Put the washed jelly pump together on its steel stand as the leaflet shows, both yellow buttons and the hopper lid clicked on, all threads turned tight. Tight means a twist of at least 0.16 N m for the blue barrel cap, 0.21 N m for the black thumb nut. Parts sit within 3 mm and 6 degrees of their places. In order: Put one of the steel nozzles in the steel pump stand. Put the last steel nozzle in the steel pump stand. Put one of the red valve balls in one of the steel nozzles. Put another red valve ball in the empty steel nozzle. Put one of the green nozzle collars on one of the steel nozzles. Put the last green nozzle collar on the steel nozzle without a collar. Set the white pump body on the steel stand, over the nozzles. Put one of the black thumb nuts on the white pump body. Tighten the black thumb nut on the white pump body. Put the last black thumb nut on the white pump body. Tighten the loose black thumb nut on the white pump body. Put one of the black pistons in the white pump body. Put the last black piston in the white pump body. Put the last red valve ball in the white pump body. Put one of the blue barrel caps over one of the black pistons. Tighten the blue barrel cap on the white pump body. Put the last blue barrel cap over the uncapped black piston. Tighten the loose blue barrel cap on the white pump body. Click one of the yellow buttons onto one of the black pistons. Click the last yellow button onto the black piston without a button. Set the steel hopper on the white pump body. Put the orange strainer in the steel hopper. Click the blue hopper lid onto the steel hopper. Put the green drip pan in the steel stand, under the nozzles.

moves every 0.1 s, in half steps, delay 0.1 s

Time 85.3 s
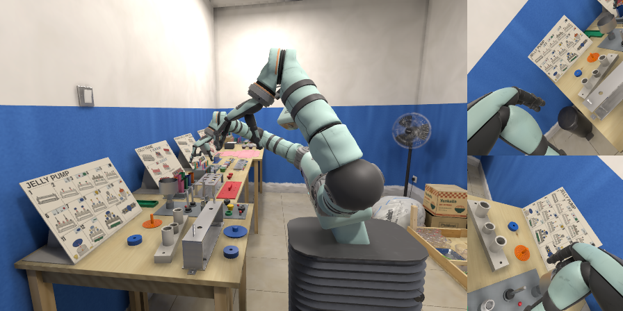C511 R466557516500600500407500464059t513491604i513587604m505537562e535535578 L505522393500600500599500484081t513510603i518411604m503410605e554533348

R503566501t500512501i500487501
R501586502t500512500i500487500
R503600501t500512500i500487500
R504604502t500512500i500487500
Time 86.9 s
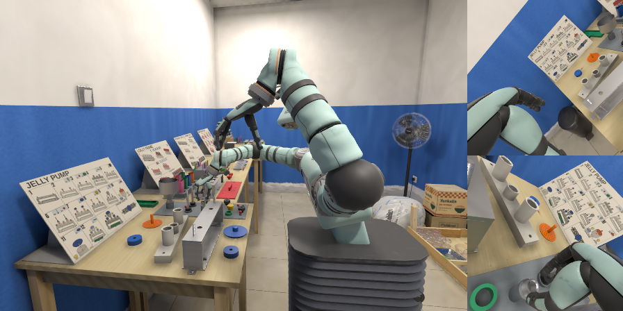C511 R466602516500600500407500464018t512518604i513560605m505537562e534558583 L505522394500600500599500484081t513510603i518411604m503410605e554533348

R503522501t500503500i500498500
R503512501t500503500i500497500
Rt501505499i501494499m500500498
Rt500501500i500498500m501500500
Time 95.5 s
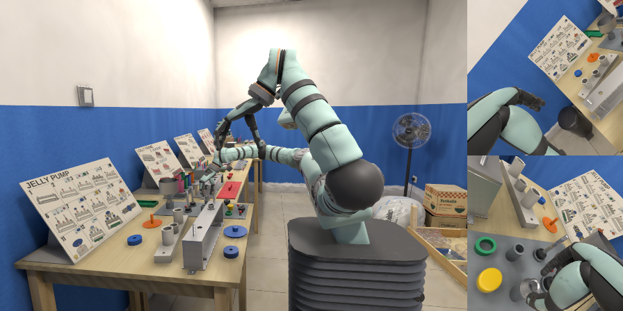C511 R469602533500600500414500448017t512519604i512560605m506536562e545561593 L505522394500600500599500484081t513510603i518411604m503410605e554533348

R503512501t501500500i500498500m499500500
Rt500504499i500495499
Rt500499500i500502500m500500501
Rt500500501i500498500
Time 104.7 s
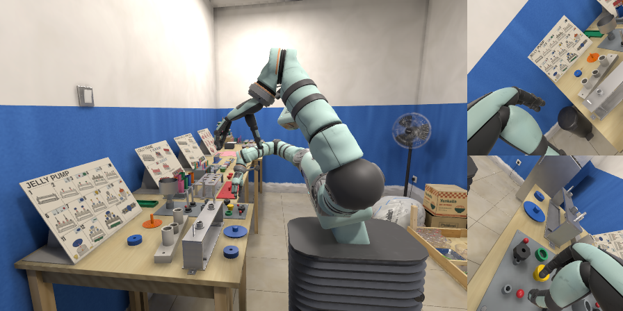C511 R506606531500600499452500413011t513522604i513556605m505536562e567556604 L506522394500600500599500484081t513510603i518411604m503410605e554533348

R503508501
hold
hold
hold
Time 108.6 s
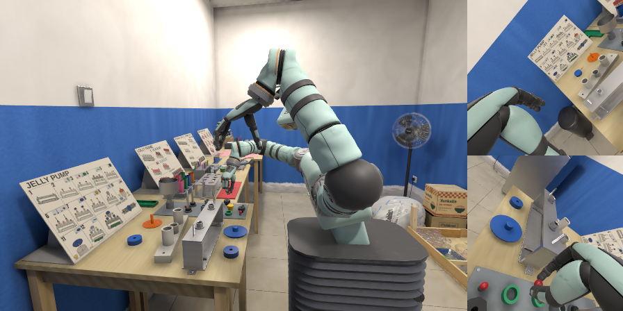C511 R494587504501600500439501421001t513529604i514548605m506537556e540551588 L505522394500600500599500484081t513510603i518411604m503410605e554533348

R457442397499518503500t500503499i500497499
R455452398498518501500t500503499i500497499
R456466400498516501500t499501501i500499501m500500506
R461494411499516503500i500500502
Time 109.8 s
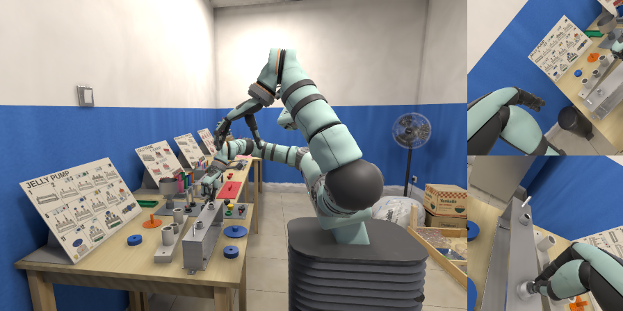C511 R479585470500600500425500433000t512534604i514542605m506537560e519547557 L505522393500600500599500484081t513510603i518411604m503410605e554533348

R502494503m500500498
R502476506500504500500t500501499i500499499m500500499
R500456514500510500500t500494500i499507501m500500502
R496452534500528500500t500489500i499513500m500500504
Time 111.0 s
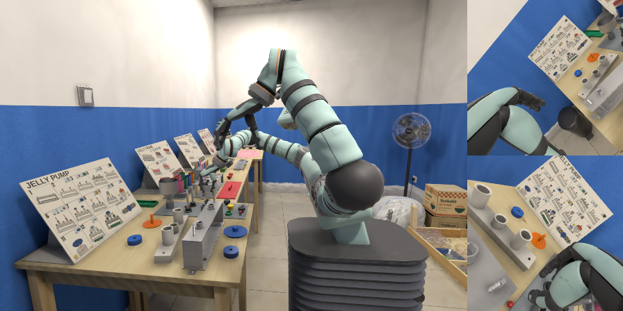C511 R473589498500600499400500507013t512522604i513557605m506537562e525537566 L505522393500600500599500484081t513510603i518411604m503410605e554533348

R499598520502518499500
R502580511500508500500
R503558505
R504530502t501501500
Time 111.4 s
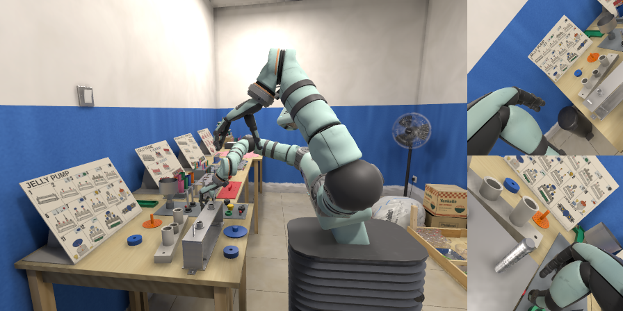C511 R472607501500600500401500515013t512522604i513557605m506537562e523546565 L505522393500600500599500484081t513510603i518411604m503410605e554533348

R503508501
hold
hold
hold
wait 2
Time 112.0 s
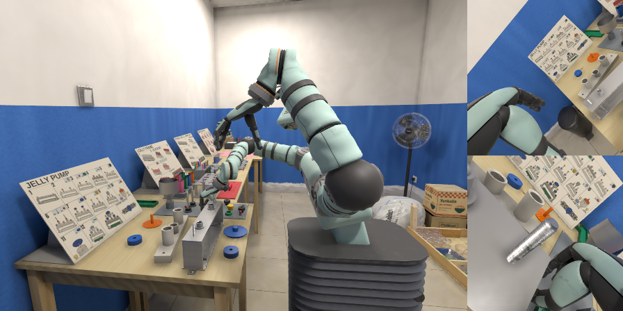C511 R472609500500600500401500515012t513523604i513557605m506537562e522547565 L505522393500600500599500484081t513510603i518411604m503410605e554533348

R502496503
hold
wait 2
R503512501500502500500
R500528500t500502500i500498500
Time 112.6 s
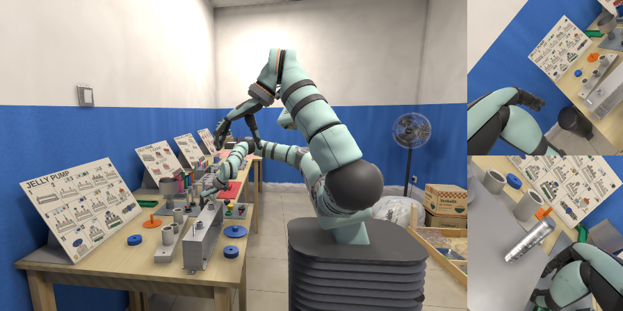C511 R472609501500600500401500515012t513523604i513557605m506537562e522547565 L505522393500600500599500484081t513510603i518411604m503410605e554533348

R500532500t500501500
R501528502t500505499i500494499m500500498
R504514502t499500500i500499500m499500500
R504502502t500503499i500497499
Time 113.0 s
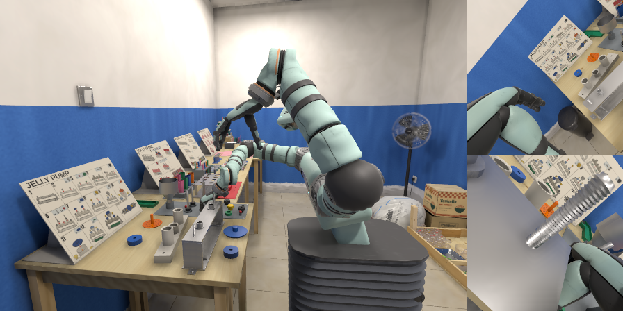C511 R472616501500600500401500516007t513525604i513553605m506537561e521551565 L505522393500600500599500484081t513510603i518411604m503410605e554533348

Rt500499501i500500501m500500501
Rt500500501i500499500
Rt500504499i500495499m500500498
Rt501507498i501494498m500500497
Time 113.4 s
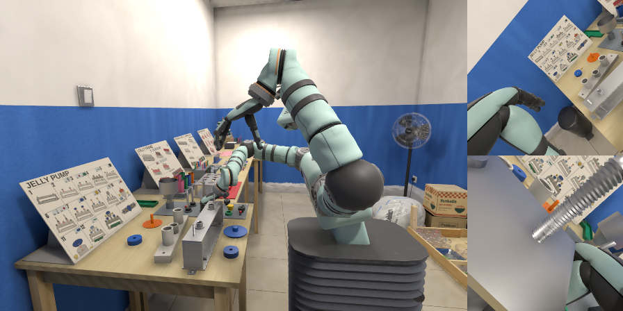C511 R472616501500600500401500516007t513525604i513552605m505537562e521551565 L505522393500600500599500484081t513510603i518411604m503410605e554533348

Ri501494498
Rt500504499i501495499m500500497
hold
Rm500500497
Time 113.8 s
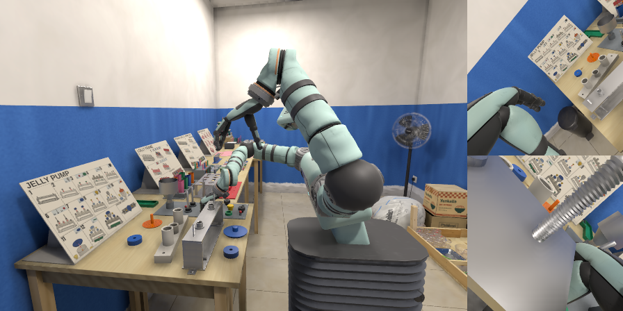C511 R472616501500600500401500516003t513528604i514550605m505537558e521551565 L505522393500600500599500484081t513510603i518411604m503410605e554533348

R501494502t500505499
Rm500500498
R503494501
hold
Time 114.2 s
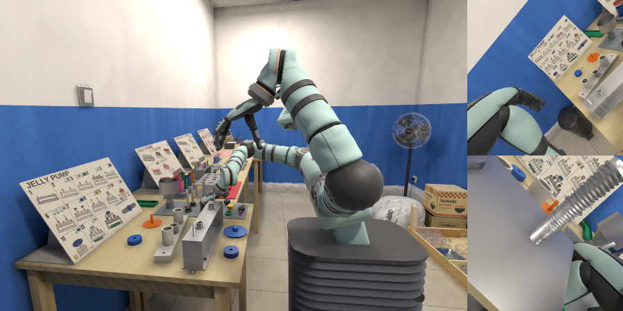C511 R472615501500600500401500516003t513528604i514550605m505537556e522551565 L505522393500600500599500484081t513510603i518411604m503410605e554533348

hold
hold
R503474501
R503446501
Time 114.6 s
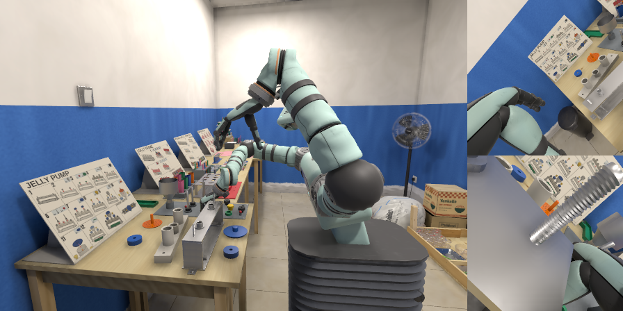C511 R472613501500600500401500516003t513528604i514550605m505537555e522550565 L505522393500600500599500484081t513510603i518411604m503410605e554533348

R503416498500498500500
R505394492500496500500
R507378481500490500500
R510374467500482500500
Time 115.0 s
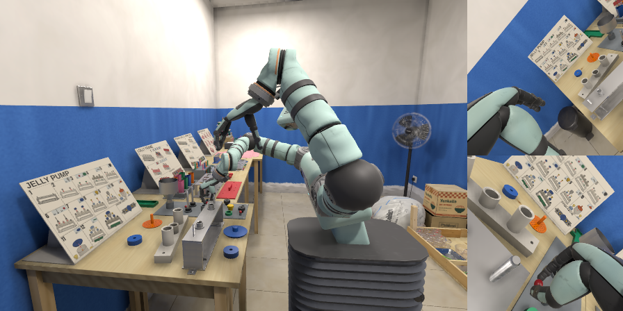C511 R473592498500600500401500512003t513528604i514550605m505537555e525538565 L505522393500600500599500484081t513510603i518411604m503410605e554533348

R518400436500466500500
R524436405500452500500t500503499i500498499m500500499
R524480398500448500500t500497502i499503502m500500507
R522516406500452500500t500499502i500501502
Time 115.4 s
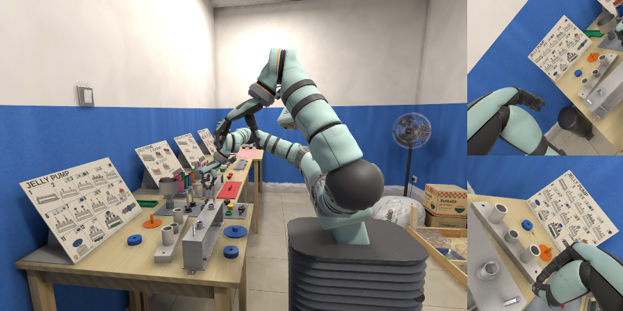C511 R477578480500600501402500480000t513532603i514546604m505537556e522533556 L505522393500600500599500484081t513510603i518411604m503410605e554533348

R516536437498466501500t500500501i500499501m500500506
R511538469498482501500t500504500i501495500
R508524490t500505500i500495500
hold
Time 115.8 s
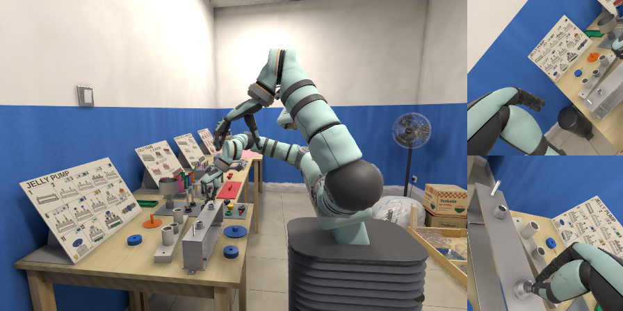C511 R479585471500600501407500464000t513533604i514545606m505537562e519539552 L505522394500600500599500484081t513510603i518411604m503410605e554533348

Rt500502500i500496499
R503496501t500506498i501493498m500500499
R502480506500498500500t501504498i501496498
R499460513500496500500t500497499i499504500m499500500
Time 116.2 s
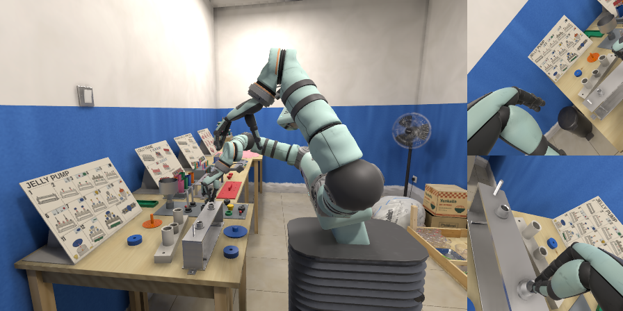C511 R479585471500600501407500464000t513534605i514543605m505537562e519539552 L505522393500600500599500484081t513510603i518411604m503410605e554533348

R490460543500484500500t500490500i499512500m500500501
R477472582500468500500t500489500i499513500
R470498608500458500500
R467522615499456498500
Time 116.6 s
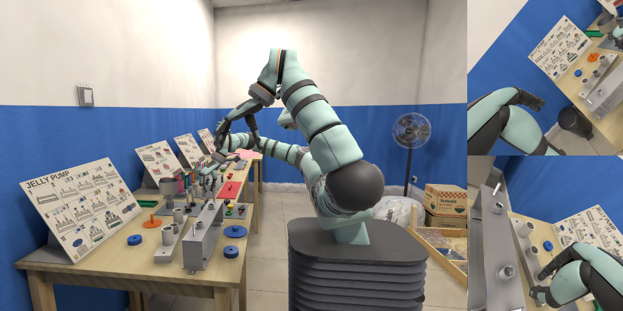C511 R475579486500600501416500445009t513524604i513555605m505537562e524543567 L505522393500600500599500484081t513510603i518411604m503410605e554533348

R470546603500460500500
R476566587500464500500
R482582564500472500500
R490592543501482502500
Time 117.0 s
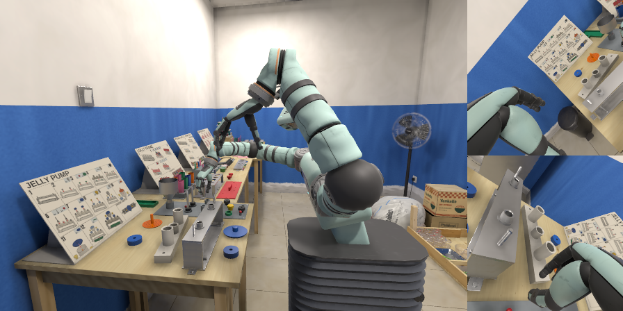C511 R468593505500600499434500425011t513523604i513556605m505537562e530558579 L505522394500600500599500484081t513510603i518411604m503410605e554533348

R496582524501492502500
R499562510
R501534502500498500500
R503512501
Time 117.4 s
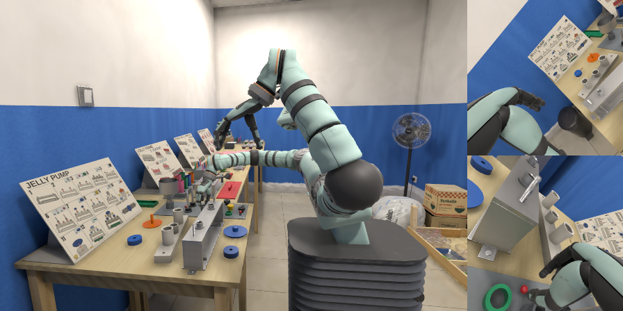C511 R467607508500600500437500422011t513523604i513556605m505537562e532567580 L505522394500600500599500484081t513510603i518411604m503410605e554533348

R503500501
hold
hold
R503508501
R503524501503500501500t500501500
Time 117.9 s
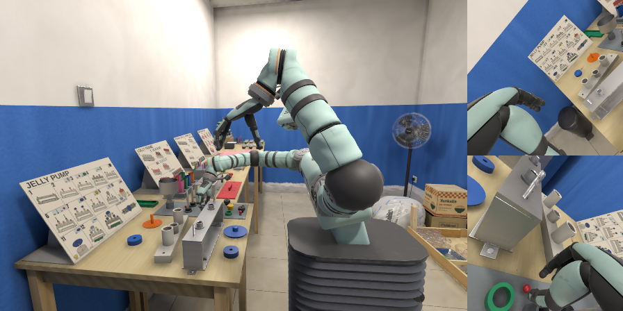C511 R468608508500600500437500422011t513523604i513556605m505537562e532568580 L505522394500600500599500484081t513510603i518411604m503410605e554533348

R503530501
R502528499t500505499i500496499m500500499
R503518501t500503500i500497500m499500500
Ri500499500m499500500
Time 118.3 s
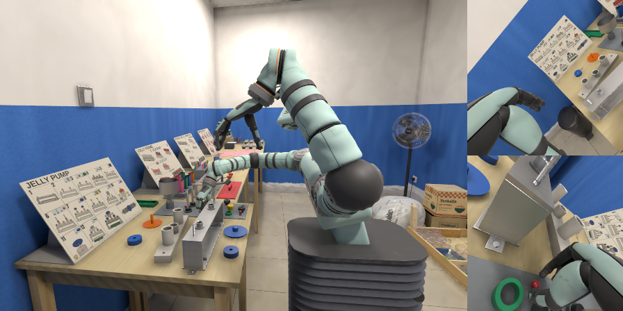C511 R468615508500600501437501422008t513525604i513554605m505537562e532571580 L505522394500600500599500484081t513510603i518411604m503410605e554533348

Rt500498501i500502501m500500501
Rt500499500i500499500
Rt500505499i500495499m500500499
Rt500507498i500493498m500500497
hold
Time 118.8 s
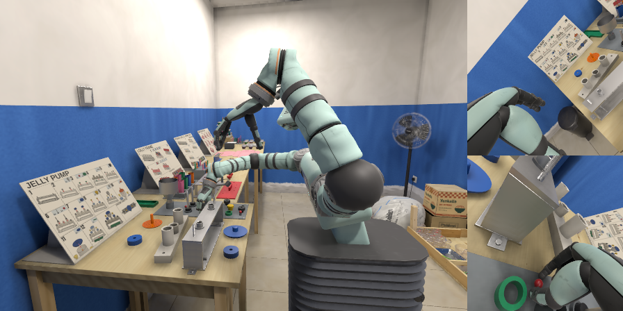C511 R468615508500600501437500422004t513527604i513552605m505537562e532571580 L505522394500600500599500484081t513510603i518411604m503410605e554533348

R501494502m500500497
Rm500500497
R503494501
R503494501m500500497
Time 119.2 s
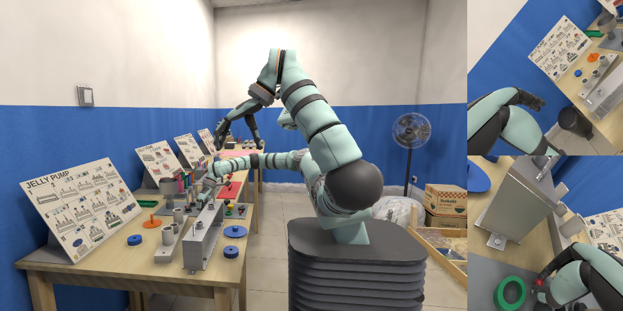C511 R468614508500600501437500422003t513529603i513551604m505537558e532571580 L505522394500600500599500484081t513510603i518411604m503410605e554533348

hold
hold
R503476501m500501498
R502454499
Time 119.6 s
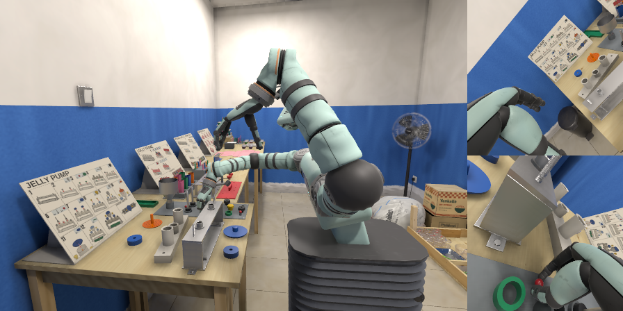C511 R468614508500600501437501422003t513529603i513551604m505537556e532570580 L505522394500600500599500484081t513510603i518411604m503410605e554533348

R504432495
R505414490500502500500
R511398476499504498500
R516392459499506498500
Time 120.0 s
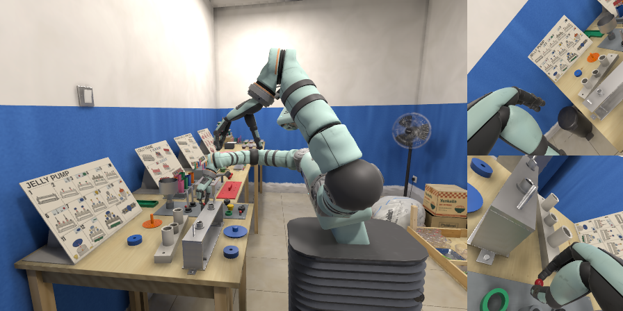C511 R468598506500600501436500423003t513529603i513551604m505538554e530560579 L505522394500600500599500484081t513510603i518411604m503410605e554533348

R522404435500508500500
R528422415500512500500
R533446400500514500500
R534472394500514500500
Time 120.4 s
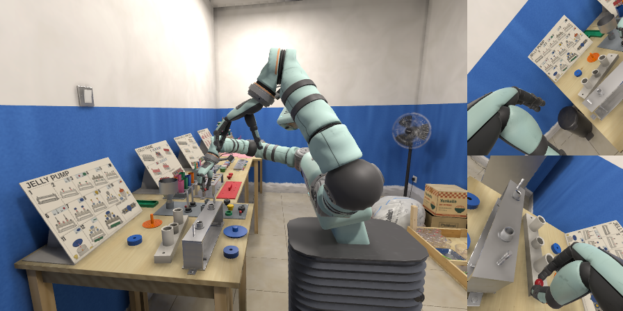C511 R473579490500600501431501428003t513529603i513551604m505538554e524547568 L505522394500600500599500484081t513510603i518411604m503410605e554533348

R531500405498512501500
R526520426498510501500
R516532459
R507534486
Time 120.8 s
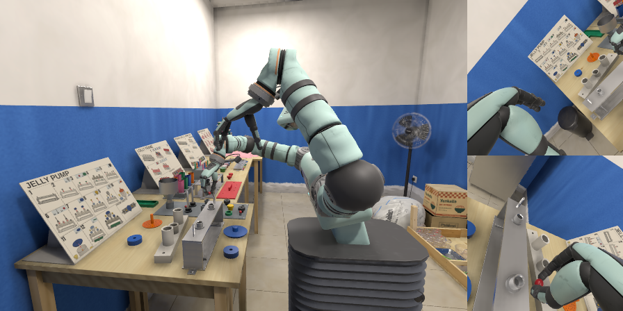C511 R479581471500600501425501434003t513529603i513551604m505538554e519545557 L505522393500600500599500484081t513510603i518411604m503410605e554533348

R504522499
hold
hold
R503496501
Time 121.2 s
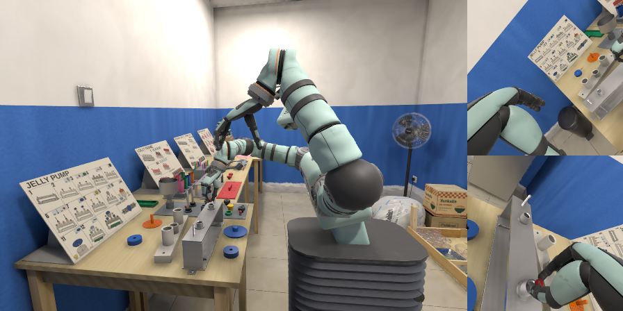C511 R479585471500600501425501434003t513529603i513551604m505538554e519547557 L505522394500600500599500484081t513510603i518411604m503410605e554533348

hold
R504498502
R507500503
R507506503
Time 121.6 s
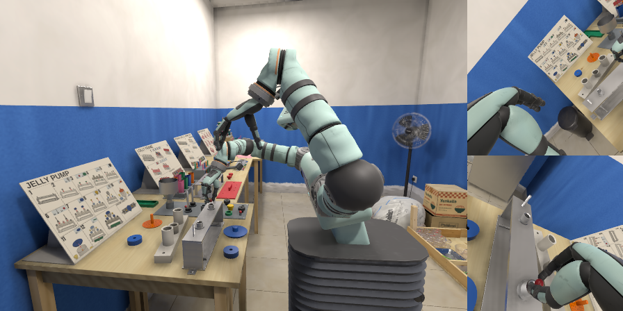C511 R479585471500600501425501434003t513529603i513551604m505538554e519547557 L505522393500600500599500484081t513510603i518411604m503410605e554533348

R504508502
R503504501
R503500501
R503498501500502500500
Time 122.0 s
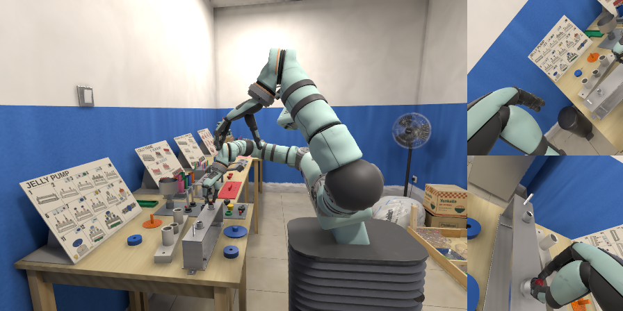C511 R480587471500600501425500434003t513529603i513551604m505538554e519548557 L505522393500600500599500484081t513510603i518411604m503410605e554533348

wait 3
Rt500501500i500499500
Rt500499500i500501500
Rt500498500i500501500
Rt500498500i500502500
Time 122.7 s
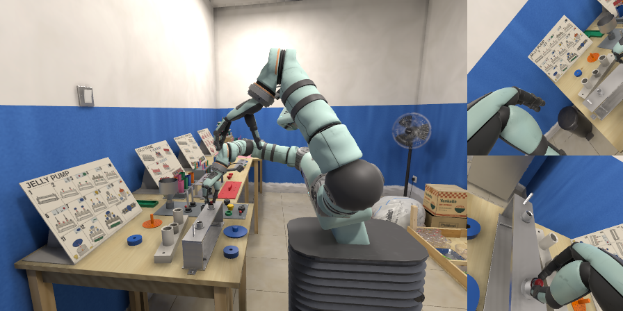C511 R480587470500600501424501435005t513528604i513552605m505538554e519548557 L505522393500600500599500484081t513510603i518411604m503410605e554533348

Rt500498500i500502500
Rt500497500i500502500m500500501
Rt500497500i500503500m500498503
Rt500497501m500499503
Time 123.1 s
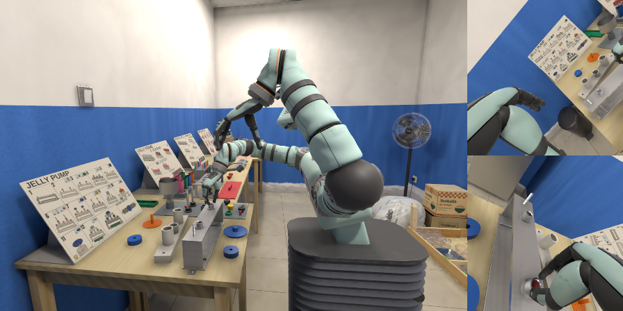C511 R480587470500600501424501435008t512525604i513554605m505538555e519548557 L505522393500600500599500484081t513510603i518411604m503410605e554533348

Ri499503501m500498504
Rt500498501m500499503
Rm500499503
Rm500500502
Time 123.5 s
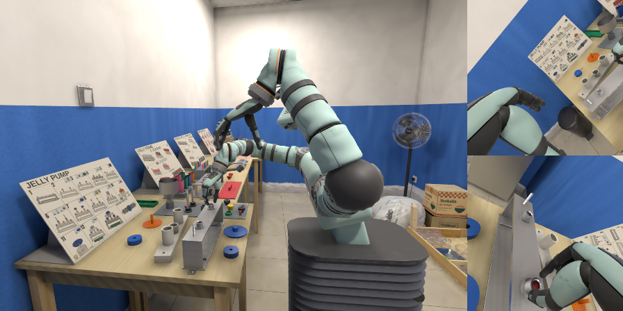C511 R480587470500600501424501435012t512522605i512558606m505535559e519548557 L505522393500600500599500484081t513510603i518411604m503410605e554533348

R502494503m500500502
R507474507502504499500
R516458518503510501500t500501500i500498500m500501501
R539468541508530502500m500501501
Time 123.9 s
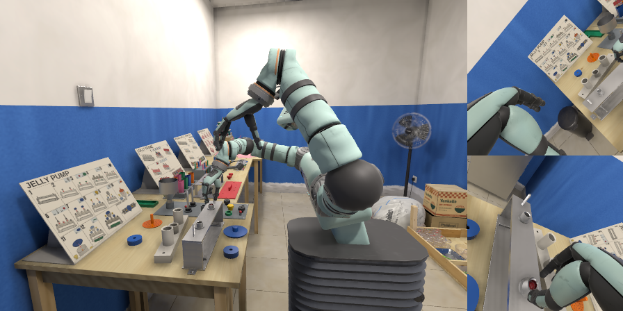C511 R481583472500600502422501437012t512522605i512557606m505535561e520544558 L505522393500600500599500484081t513510603i518411604m503410605e554533348

R561490568514550500500
R570506581517558501500m500501501
R571516583520560501500
R570528581519560504500
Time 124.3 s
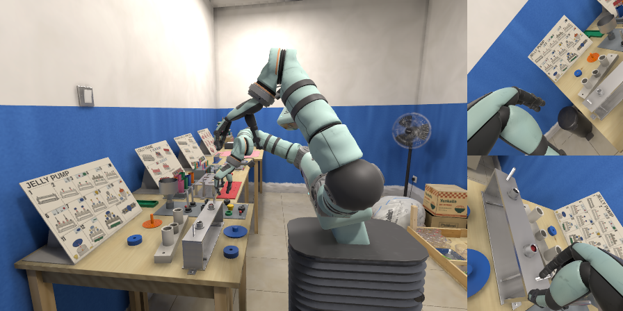C511 R495584489502599513404505474011t512522605i512556606m505536562e527529563 L506522394500600500599500484081t513510603i518411604m503410605e554533348

R568542578520558506500
R559562569519550507500
R548578555516540506500
R531572532509524503500
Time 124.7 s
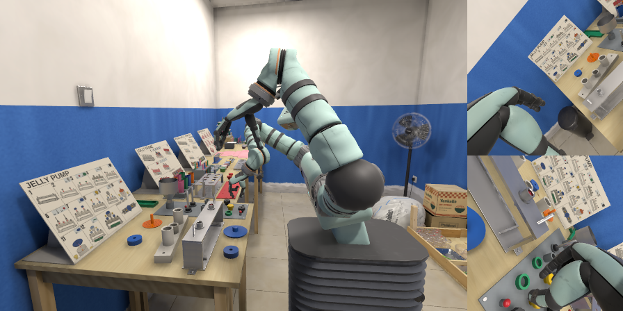C511 R507597504503597524401500511011t512522605i512556606m505537562e529522559 L506522393500600500599500484081t513510603i518411604m503410605e554533348

R514558515506512501500
R506532506
hold
hold
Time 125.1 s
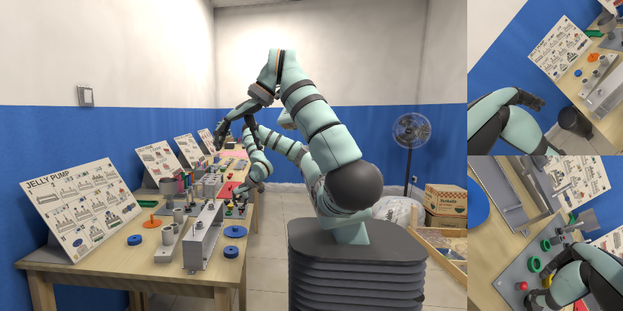C511 R509605505504597526401499516011t512522605i512556606m505537562e526525555 L505522393500600500599500484081t513510603i518411604m503410605e554533348

hold
R501514502499498498500
R501530502t500503500i500497500
R501532502t501506499i501495499
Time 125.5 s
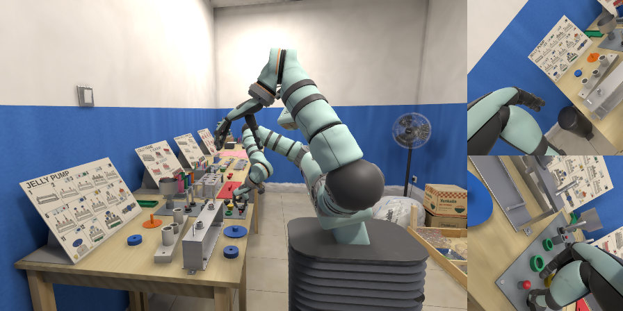C511 R509609505504597526401500515011t512523605i512555606m505537562e524528555 L505522393500600500599500484081t513510603i518411604m503410605e554533348

R501526502t500503500i500497500
Rt500501500
R503502501
hold
